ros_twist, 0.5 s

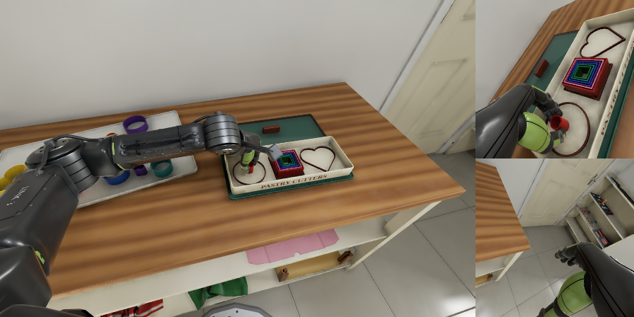R 329 -484 270, 1 0 -100, 87 -49 1, 96, tips 15 -12 123, 21 106 124, 4 106 125, -13 107 122, -28 104 102. L 497 49 42, 0 -3 -100, -97 26 -1, 16, tips 15 -31 124, 23 -63 125, 6 -62 125, -10 -42 56, -22 -42 51. Base. Head 10 48. Camera 98 12 517, 66 12 -75, 17 -98 0

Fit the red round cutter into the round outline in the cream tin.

right_twist: {linear: {x: 0.000, y: 0.000, z: 0.000}, angular: {x: 0.00, y: 0.00, z: 0.00}}
right_gripper: {position: 0.096}
right_thumb: {thumb_x: 0.000, thumb_y: 0.000, thumb_z: 0.000}
right_index: {index_x: 0.000, index_y: 0.000, index_z: 0.000}
right_middle: {middle_x: 0.000, middle_y: 0.000, middle_z: 0.000}
right_ring: {ring_x: 0.000, ring_y: 0.000, ring_z: 0.000}
right_little: {little_x: 0.000, little_y: 0.000, little_z: 0.000}
left_twist: {linear: {x: 0.000, y: 0.000, z: -0.013}, angular: {x: 0.00, y: 0.00, z: 0.00}}
left_gripper: {position: 0.001}
left_thumb: {thumb_x: 0.000, thumb_y: 0.000, thumb_z: 0.000}
left_index: {index_x: 0.000, index_y: 0.000, index_z: 0.000}
left_middle: {middle_x: 0.000, middle_y: 0.000, middle_z: 0.000}
left_ring: {ring_x: 0.000, ring_y: 0.000, ring_z: 0.000}
left_little: {little_x: 0.000, little_y: 0.000, little_z: 0.000}
cmd_vel: {linear: {x: 0.000, y: 0.000}, angular: {z: 0.000}}
head: {pan: 0.00, tilt: 0.00}
